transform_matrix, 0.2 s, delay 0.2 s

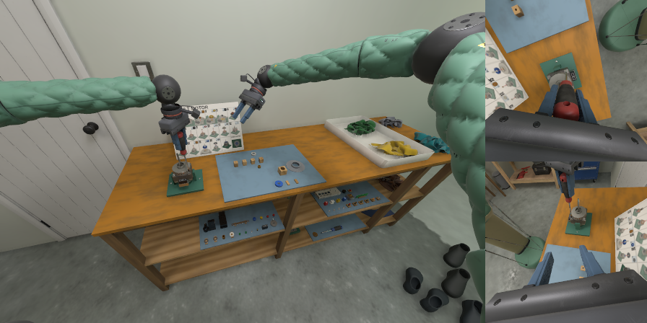R 819 75 1161, -46 55 -70, 77 64 0, 50. L 682 296 1102, 0 0 -100, -97 24 0, 33. Camera 151 10 1459, 77 6 -63, 7 -100 0
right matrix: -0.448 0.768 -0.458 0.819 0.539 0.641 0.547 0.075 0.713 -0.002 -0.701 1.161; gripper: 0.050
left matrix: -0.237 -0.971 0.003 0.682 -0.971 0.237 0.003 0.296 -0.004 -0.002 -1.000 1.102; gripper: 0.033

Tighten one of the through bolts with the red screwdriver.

right matrix: -0.447 0.769 -0.456 0.819 0.540 0.639 0.548 0.075 0.713 -0.001 -0.701 1.161
left matrix: 0.615 -0.788 -0.001 0.682 -0.788 -0.615 0.004 0.297 -0.003 -0.001 -1.000 1.102; gripper: 0.018
